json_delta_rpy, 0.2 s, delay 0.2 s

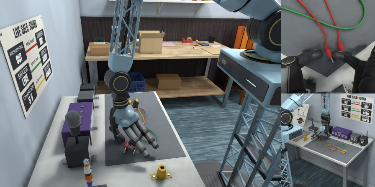R 569 80 17, -13 9 -99, -78 60 16, 24, tips 0 -25 158, 30 123 158, 0 22 160, -30 123 158. Base. Camera 544 669 572, -4 -88 -48, -100 2 3

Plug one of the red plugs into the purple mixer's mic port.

{"arm": {"grip": 0.07, "thumb": {"thumb_x": 0.0, "thumb_y": 2.3, "thumb_z": 0.0}, "middle": {"middle_x": 0.0, "middle_y": -3.1, "middle_z": 0.0}}}
